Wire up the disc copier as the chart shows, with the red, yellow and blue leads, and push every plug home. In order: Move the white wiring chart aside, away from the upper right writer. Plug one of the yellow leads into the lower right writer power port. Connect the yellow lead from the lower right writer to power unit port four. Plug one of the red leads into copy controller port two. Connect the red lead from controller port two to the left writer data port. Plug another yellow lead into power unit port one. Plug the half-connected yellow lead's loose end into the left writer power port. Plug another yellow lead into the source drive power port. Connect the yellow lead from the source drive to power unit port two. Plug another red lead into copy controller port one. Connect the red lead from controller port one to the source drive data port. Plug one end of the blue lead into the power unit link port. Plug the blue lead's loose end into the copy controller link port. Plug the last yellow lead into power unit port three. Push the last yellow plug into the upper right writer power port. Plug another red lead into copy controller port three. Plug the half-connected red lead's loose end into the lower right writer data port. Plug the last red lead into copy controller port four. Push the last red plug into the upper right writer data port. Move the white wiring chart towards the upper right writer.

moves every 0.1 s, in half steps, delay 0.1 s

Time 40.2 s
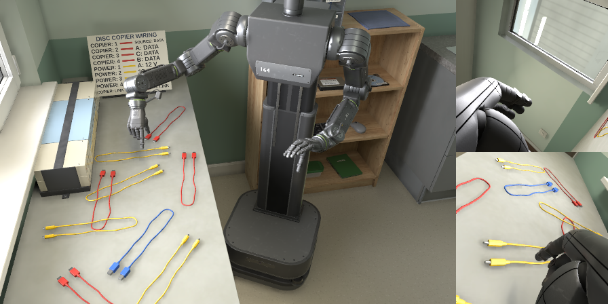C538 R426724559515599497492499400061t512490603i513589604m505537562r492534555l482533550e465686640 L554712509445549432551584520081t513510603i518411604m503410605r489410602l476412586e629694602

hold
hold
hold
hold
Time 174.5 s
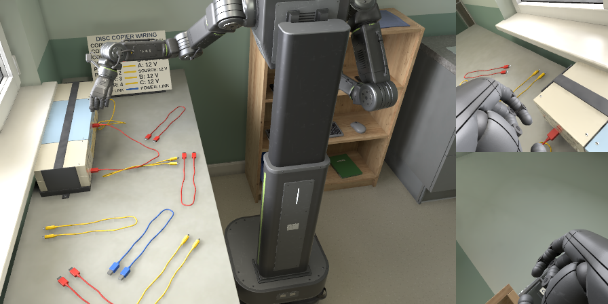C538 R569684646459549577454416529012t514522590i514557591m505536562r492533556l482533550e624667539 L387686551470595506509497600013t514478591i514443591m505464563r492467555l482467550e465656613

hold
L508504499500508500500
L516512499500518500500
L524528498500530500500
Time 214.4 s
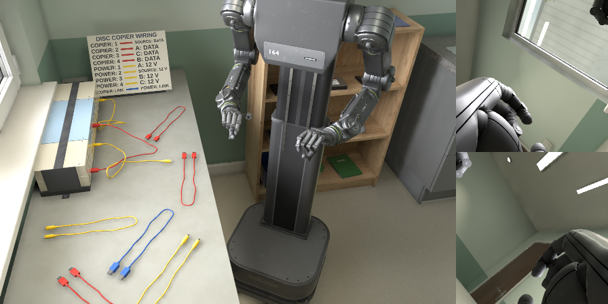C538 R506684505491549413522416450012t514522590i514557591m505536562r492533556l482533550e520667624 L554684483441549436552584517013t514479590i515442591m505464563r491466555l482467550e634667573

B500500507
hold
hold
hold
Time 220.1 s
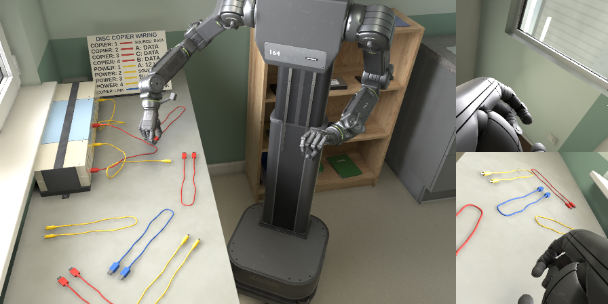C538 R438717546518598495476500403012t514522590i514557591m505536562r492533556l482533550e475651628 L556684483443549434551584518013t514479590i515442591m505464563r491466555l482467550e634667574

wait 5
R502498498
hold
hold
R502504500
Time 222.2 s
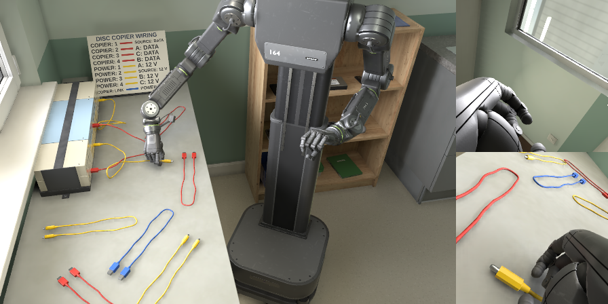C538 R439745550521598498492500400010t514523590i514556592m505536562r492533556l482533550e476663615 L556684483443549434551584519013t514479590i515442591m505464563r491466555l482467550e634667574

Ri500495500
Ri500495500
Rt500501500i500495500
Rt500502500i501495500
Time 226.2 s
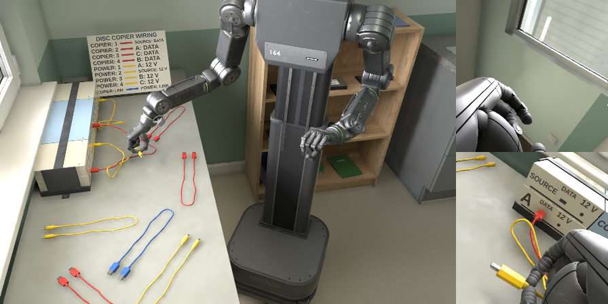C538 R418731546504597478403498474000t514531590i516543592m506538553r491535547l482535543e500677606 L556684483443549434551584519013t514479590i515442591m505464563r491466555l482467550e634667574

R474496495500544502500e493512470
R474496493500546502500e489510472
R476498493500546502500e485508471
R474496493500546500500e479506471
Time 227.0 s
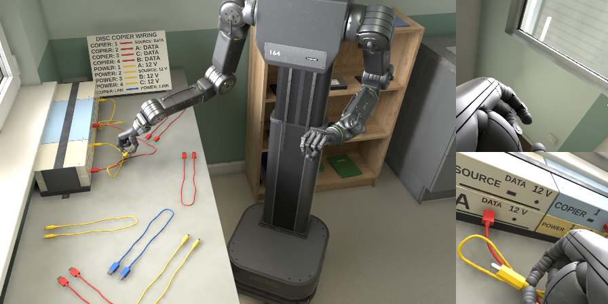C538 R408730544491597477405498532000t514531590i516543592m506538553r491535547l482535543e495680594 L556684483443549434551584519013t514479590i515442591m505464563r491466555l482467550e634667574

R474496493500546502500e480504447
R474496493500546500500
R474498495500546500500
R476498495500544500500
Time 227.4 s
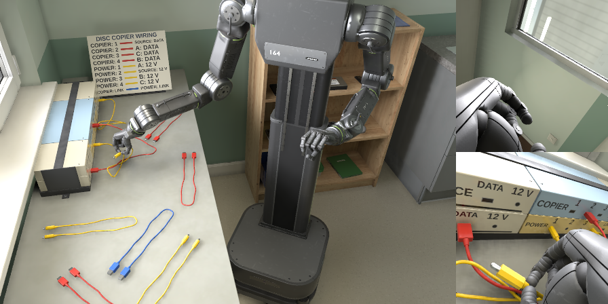C538 R403730544485597481418499558000t514531590i516543592m506538553r491535547l482535543e491681585 L556684483443549434551584519013t514479590i515442591m505464563r491466555l482467550e634667574

R482498495500536500500
R486496495500528500500
R492498498500516500500
hold
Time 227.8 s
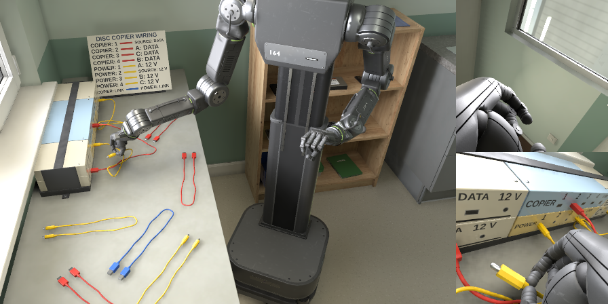C538 R399730543481597484433499574000t514531590i516543592m506538553r491535547l482535543e488681574 L556684483443549434551584519013t514479590i515442591m505464563r491466555l482467550e634667574

hold
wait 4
R500498502
hold
hold
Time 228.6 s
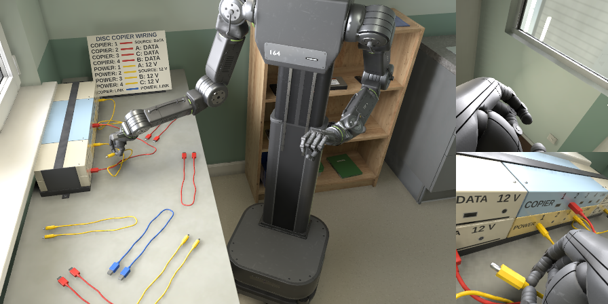C538 R399730543481597484434499575000t514531590i516543592m506538553r491535547l482535543e487681573 L556684483443549434551584519013t514479590i515442591m505464563r491466555l482467550e634667574

R502498500
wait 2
R502498502
R502498506500502502500 B500500502
R502498510 B500500503
R501498514500502500500 B501500505
R501498518500502500500 B501500506
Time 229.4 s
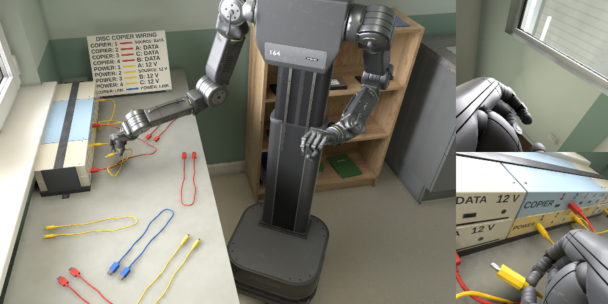C538 R399730543480597484434499575000t514531590i516543592m506538553r491535547l482535543e487681573 L557684483444549434551584519013t514479590i515442591m505464563r491466555l482467550e634667575

R499500522500504500500 B501499508
R498500528500504500500 B502499509
R498500532500506500500 B502499511
R499498536502506500500 B502500512
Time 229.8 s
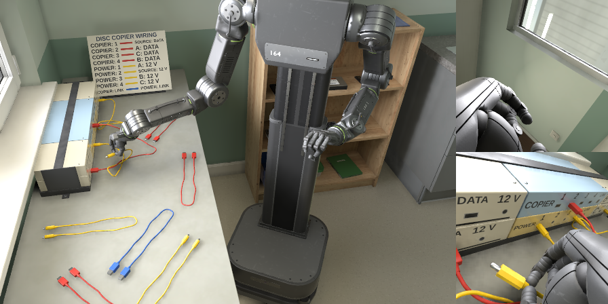C538 R399730543480597484434499575000t514531590i516543592m506538553r491535547l482535543e487681573 L558684482445549433551584520013t514479590i515442591m505464563r491466555l482467550e634667576

R501498540502506500500 B502500513
R500498544500506500500 B502499514
R499498548500508500500 B503499516
R498500552500508500500 B503499517
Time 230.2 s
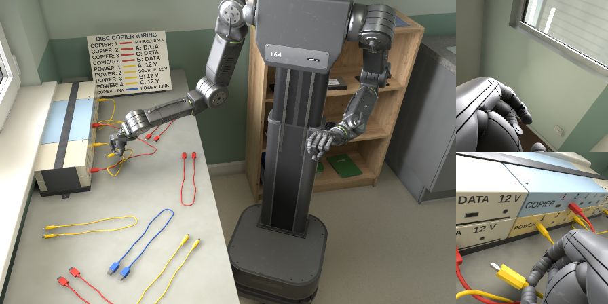C538 R399730542480597485434499575000t514531590i516543592m506538553r491535547l482535543e487681572 L561684481448549430550584522013t514479590i515442591m505464563r491466555l482467550e633667578

R499500554500510500500e504500531 B503499518
R498498558500510500500 B503499519
R499498562500510500500 B503499521
R499498565502510500500 B503499521
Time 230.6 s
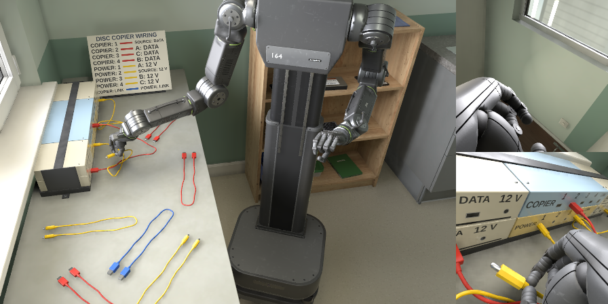C538 R399730542481597484434499575000t514531590i516543592m506538553r491535547l482535543e487681572 L565684480452549428549584525013t514479590i515442591m505464563r491466555l482467550e631667580

R500498565502510502500 B504499522
R499500567502510500500 B504499522
R497500569500512500500 B504499523
R497500571500512500500 B504499524
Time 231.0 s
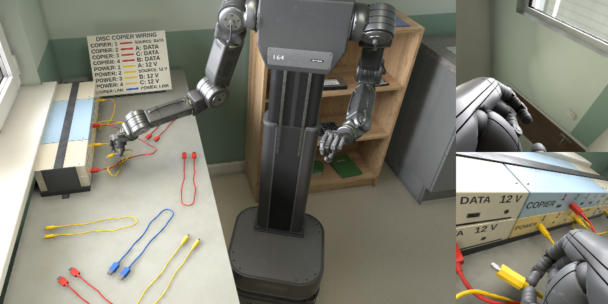C538 R399730542480597485434498575000t514531590i516543592m506538553r491535547l482535543e488681571 L570684479457549425547584528013t514479590i515442591m505464563r491466555l482467550e630667584

R498498572500512500500 B504499524
R499498572500512500500e506494537 B504499524
R499498575502512501500 B504499524
R497498575502512501500 B504499524
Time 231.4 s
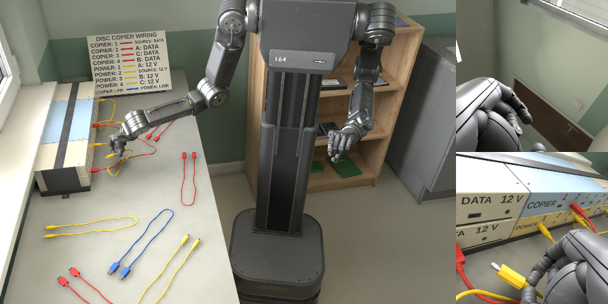C538 R399730542481597484434499575000t514531590i516543592m506538553r491535547l482535543e488681570 L576684478462549422545584531013t514479590i515442591m505464563r491466555l482467550e627667587

R498500575500512500500 B504499524
R499500574500512500500 B504499524
R498498572500512500500 B504499524
R498498570502510501500 B503499524
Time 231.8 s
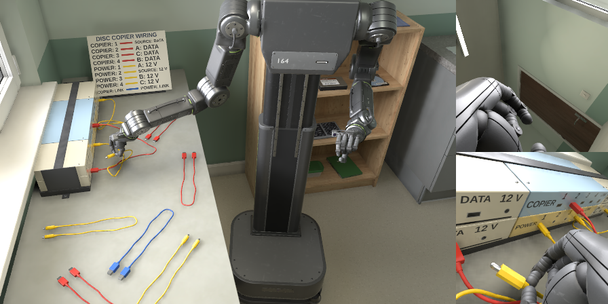C538 R399730542481597484434499575000t514531590i516543592m506538553r491535547l482535543e489679569 L582684478468549419542584534013t514479590i515442591m505464563r491466555l482467550e625667590

R498498571502510501500e508490534 B503499523
R499500572502510501500e507490534 B504499523
R499498568500512500500e505490531 B504499522
R498498564500512500500 B503499521
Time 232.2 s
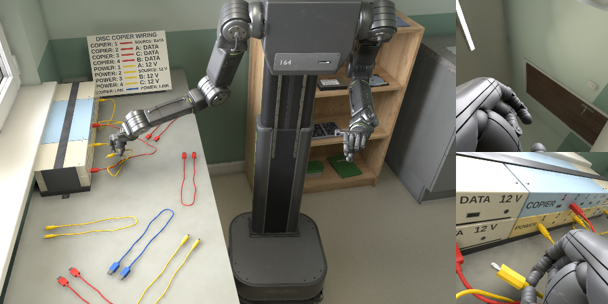C538 R399730542480597485434498575000t514531590i516543592m506538553r491535547l482535543e489678569 L587684479474549417540584537013t514479590i515442591m505464563r491466555l482467550e622667593

R499498560500510500500 B503499520
R499500558500510500500 B503499520
R499500556502508501500 B503499519
R497498554502508501500 B503499517
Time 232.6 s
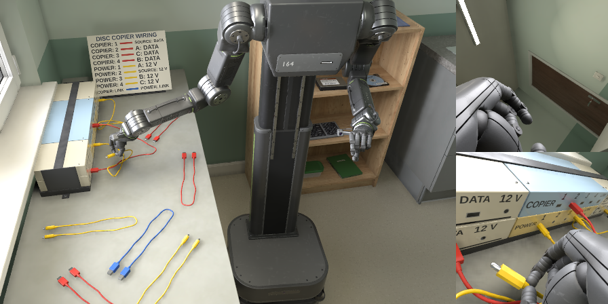C538 R399730542481597484434499575000t514531590i516543592m506538553r491535547l482535543e490676567 L592684479479549415537584540013t514479590i515442591m505464563r491466555l482467550e620667596

R498498550500508500500 B503499516
R500498547500508500500 B503499515
R500498542500508500500 B502499514
R500498538 B502500512
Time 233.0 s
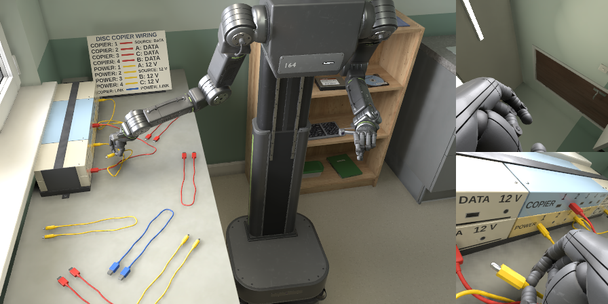C538 R399730542481597485434499575000t514531590i516543592m506538553r491535547l482535543e490675566 L596684479484549414535584542013t514479590i515442591m505464563r491466555l482467550e618667597

R500498533500506500500 B502500511
R500498529 B502499510
R500500524502504501500e500492514 B501499508
R499500519e499494512 B501500506
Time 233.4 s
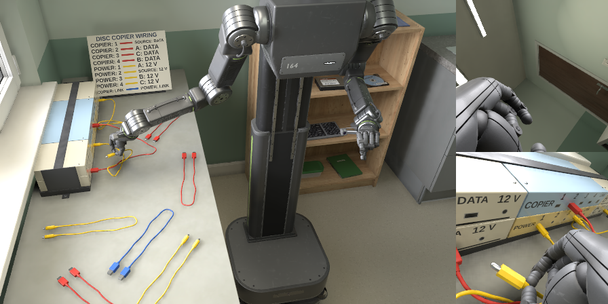C538 R399730542480597484434499575000t514531590i516543592m506538553r491535547l482535543e490675565 L599684480487549414534584543013t514479590i515442591m505464563r491466555l482467550e616667599

R500500517500502500500e500496510 B501500505
R502498511 B500500504
R503498507500502500500
hold
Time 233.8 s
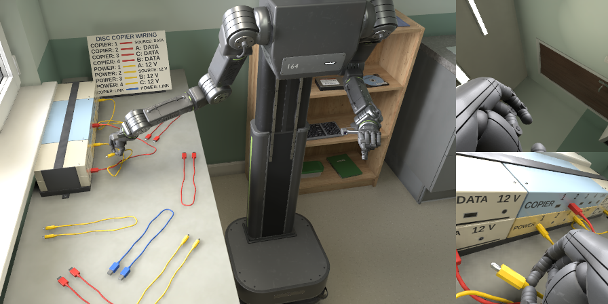C538 R399730543480597485434499575000t514531590i516543592m506538553r491535547l482535543e490674565 L600684480488549414533584543013t514479590i515442591m505464563r491466555l482467550e616667599

hold
hold
E499500
E484500
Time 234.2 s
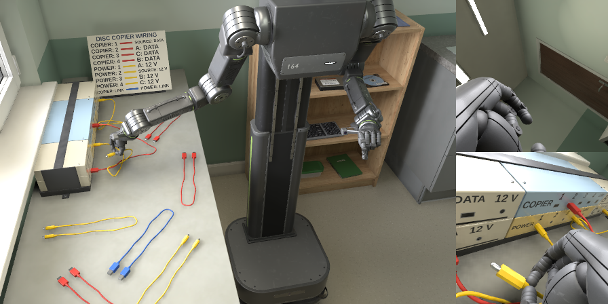C538 R399730543480597485434498575000t514531590i516543592m506538553r491535547l482535543e490674565 L600684480488549414533584543013t514479590i515442591m505464563r491466555l482467550e616667599

E458500
E433500
E425500
E440500
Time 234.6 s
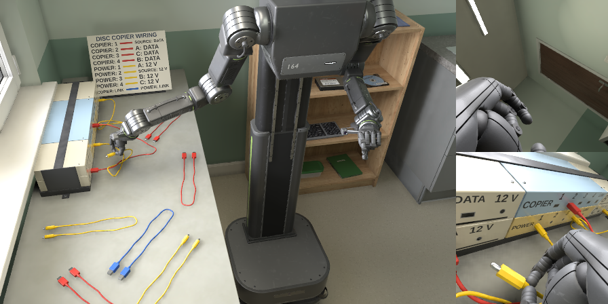C538 R399730543480597485434498575000t514531590i516543592m506538553r491535547l482535543e490674565 L600684480488549414533584543013t514479590i515442591m505464563r491466555l482467550e616667599

hold
hold
hold
hold
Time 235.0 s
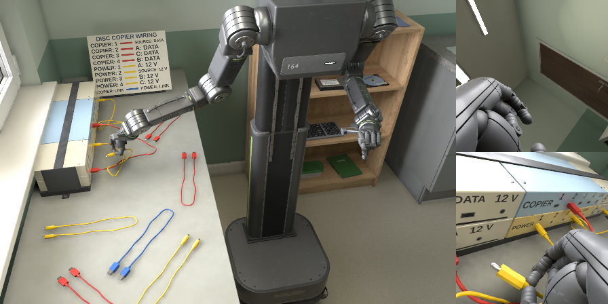C538 R399730543480597485434498575000t514531590i516543592m506538553r491535547l482535543e490674565 L600684480488549414533584543013t514479590i515442591m505464563r491466555l482467550e616667599

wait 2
R502496501500502500500
R502488499500508500500
R502482499500518500500
R497492495500530500500
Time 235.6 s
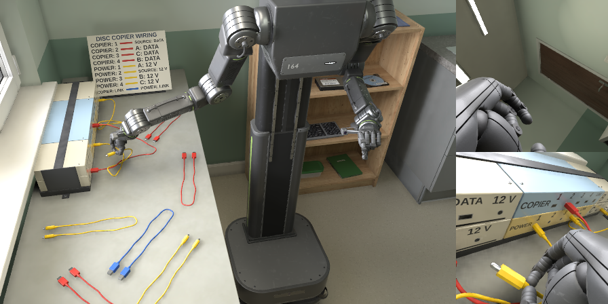C538 R399729543480597485437499577000t514531590i516543592m506538553r491535547l482535543e490674565 L600684480488549414533584543013t514479590i515442591m505464563r491466555l482467550e616667599

R492510492499540502500
R485528488498544501500
R478536488498546499500
R474538491500546500500
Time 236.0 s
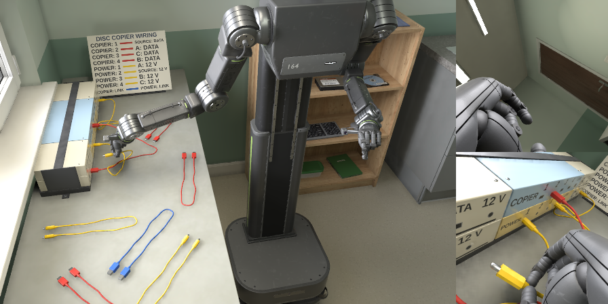C538 R397731542476597489457500590000t514531590i516543592m506538553r491535547l482535543e487676557 L600684480488549414533584543013t514479590i515442591m505464563r491466555l482467550e616667599

R474536491500544500500
R475528491500536500500
R483520493500528500500
R490510497500516500500
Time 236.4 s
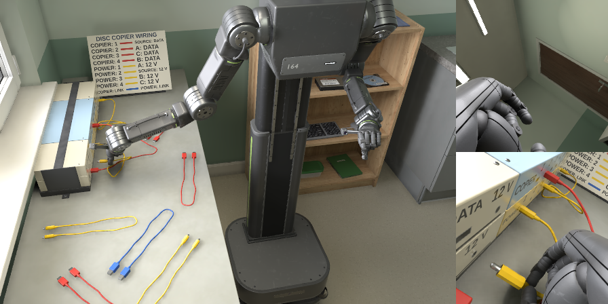C538 R392738541475597495482500598000t514531590i516543592m506538553r491535547l482535543e478676544 L600684480488549414533584543013t514479590i515442591m505464563r491466555l482467550e616667599

hold
hold
hold
hold
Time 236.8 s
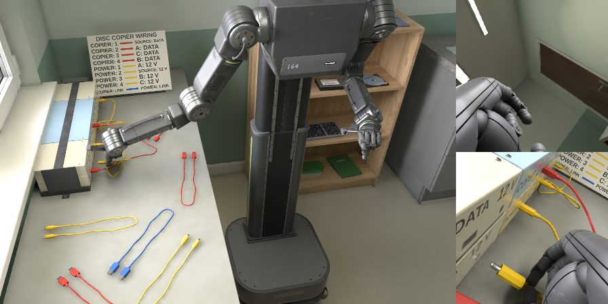C538 R391739541475597496487500599000t514531590i516543592m506538553r491535547l482535543e475675541 L600684480488549414533584543013t514479590i515442591m505464563r491466555l482467550e616667599

R498500499
R492502498
R490502499
R490500499
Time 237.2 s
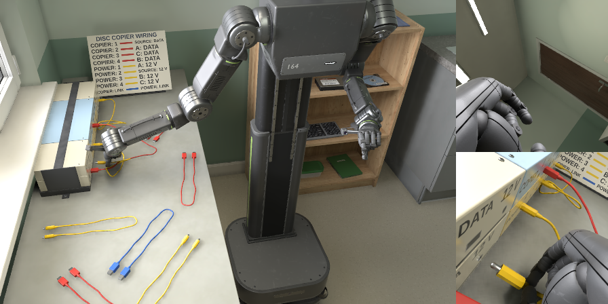C538 R390739541475597496487500599000t514531590i516543592m506538553r491535547l482535543e474675540 L600684480488549414533584543013t514479590i515442591m505464563r491466555l482467550e616667599

R490500499
R490498497
R492498498
R494498498
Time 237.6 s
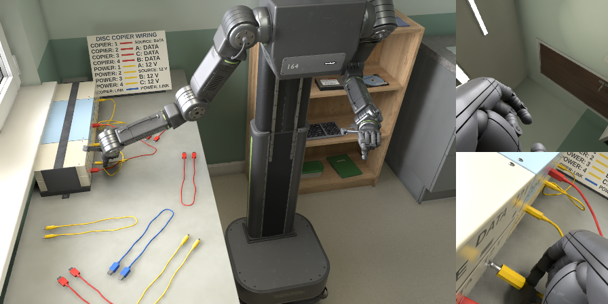C538 R388739541475597496487500599000t514531590i516543592m506538553r491535547l482535543e472674539 L600684480488549414533584543013t514479590i515442591m505464563r491466555l482467550e616667599

R494498498
R494498498
hold
hold
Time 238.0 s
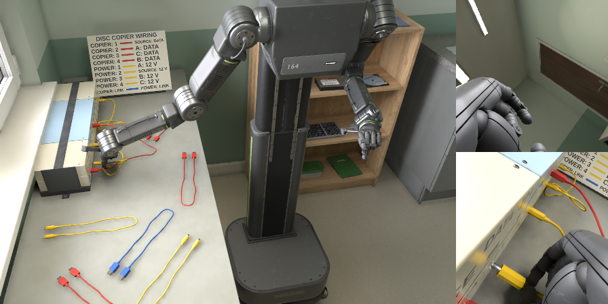C538 R387740541475597497487500599000t514531590i516543592m506538553r491535547l482535543e470673539 L600684480488549414533584543013t514479590i515442591m505464563r491466555l482467550e616667599

hold
R497496497
R497492497
R497488495
R497486495
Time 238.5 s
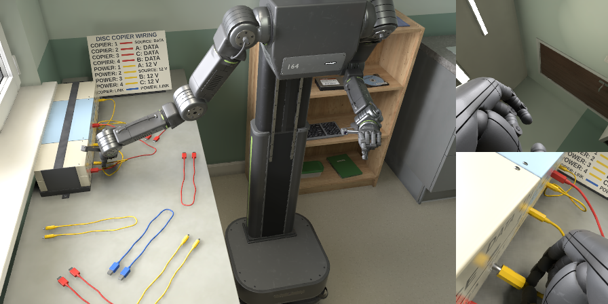C538 R387739540475597496487500599000t514531590i516543592m506538553r491535547l482535543e470673538 L600684480488549414533584543013t514479590i515442591m505464563r491466555l482467550e616667599

R495486495
R495488495
R493488496
R491492495
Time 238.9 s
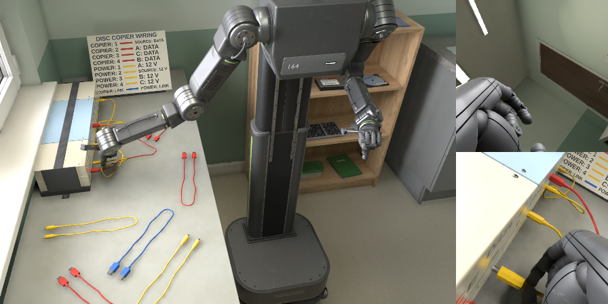C538 R387737540475597497487500599000t514531591i516543592m506538553r491535547l482535543e470673539 L600684480488549414533584543013t514479590i515442591m505464563r491466555l482467550e616667599

R486494496
R486496496
R485496496
R483498495
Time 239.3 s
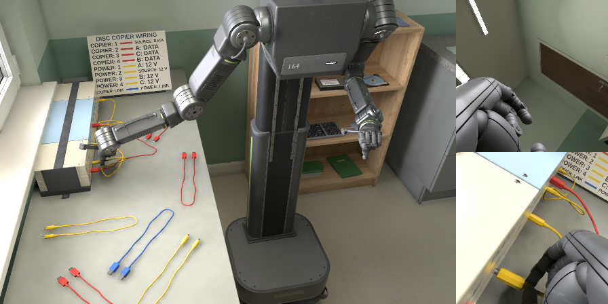C538 R386737540475597497487500599000t513531591i516543592m506538553r491535547l482535543e470672538 L600684480488549414533584543013t514479590i515442591m505464563r491466555l482467550e616667599

R481498495499500502500
R479498492
R479498492
hold
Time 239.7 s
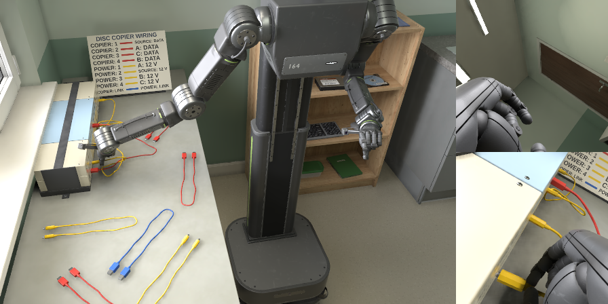C538 R385737540475597497487500599000t512531590i516543592m506538553r491535547l482535543e468672538 L601684481488549414533584543013t514479590i515442591m505464563r491466555l482467550e616667599

hold
hold
R497498497t505516490i504485488r500501500
R504498501500502500500t503506496i501496494m500500503r500500503l500500502
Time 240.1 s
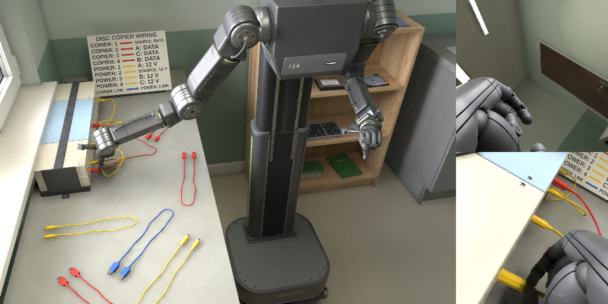C538 R385737540475597497487500599000t512531591i516543592m506538553r491535547l482535543e468671537 L600684481488549414533584543013t514479590i515442591m505464563r491466555l482467550e616667599

R506500502t502495500i499509498m500498505r500499507l501497504
Rt502491500i499513499m500499505l501498506
R504496501t501489501i498514501r500500503
R506492502t500493500i499507501m499500505r500500502l500500503
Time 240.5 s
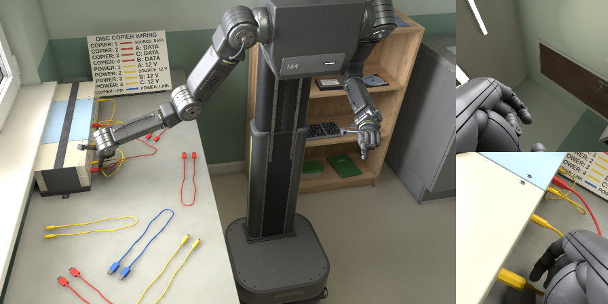C538 R385737540475597497488500599007t514525590i515553591m506536558r491534554l482533548e469672538 L599684480488549414533584543013t514479590i515442591m505464563r491466555l482467550e616667599

R510480501t500498500
R514472502
R512476501r500500501
hold
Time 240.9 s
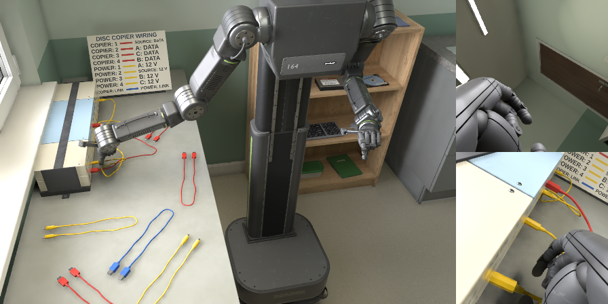C538 R386734540475597497488500599013t514521590i514558591m505536562r491534555l482533550e471673539 L600684480488549414533584543013t514479590i515442591m505464563r491466555l482467550e616667599

hold
hold
hold
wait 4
R502494499e498494506 L502496501
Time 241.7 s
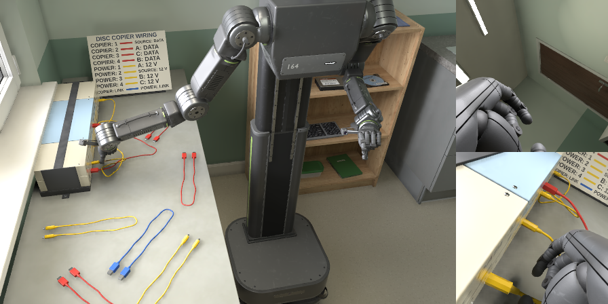C538 R387733540475597497488500599013t514521590i514558591m505536562r491534556l482533550e472674540 L600684480488549414533584543013t514479590i515442591m505464563r491466555l482467550e616667599

R502484499e498484506 L502486501e500486500
R502474499e499474504 L502476499e500474500
R502472501e500472500 L502474499e500474500
hold
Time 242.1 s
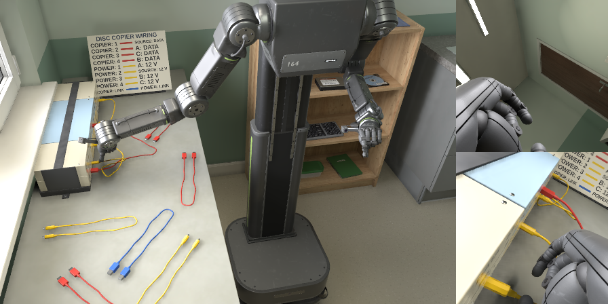C538 R387730540475597497488500599013t514521590i514558591m505536562r491534556l482533550e471671541 L600681480488549414533584543013t514479590i515442591m505464563r491466555l482467550e616665599

hold
hold
hold
R507478498499498502500e524516471
R517458498e545528442
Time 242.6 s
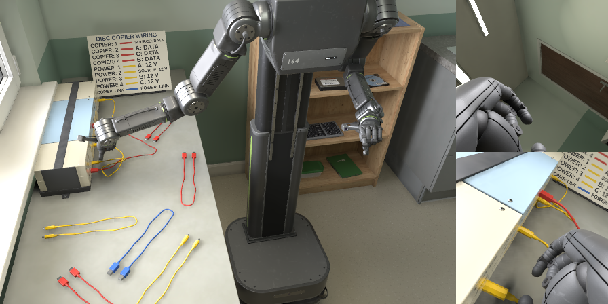C538 R387729540475597497488500599013t514521590i514558591m505536562r491534556l482533550e471669541 L600680480488549414533584543013t514479590i515442591m505464563r491466555l482467550e616663599

R536440504e567536413
R553434510e574530404
R558442514e564522416
R550456514504502499500e548510438
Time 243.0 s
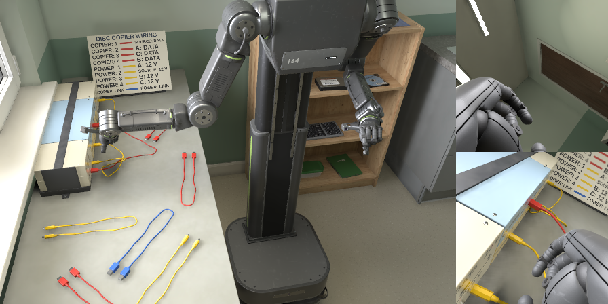C538 R392719540474596495487502599013t514521590i514558591m505536562r491534556l482533550e482675528 L600680480488549414533584543013t514479590i515442591m505464563r491466555l482467550e616663599

R531476508e526504466
R514488504
hold
hold
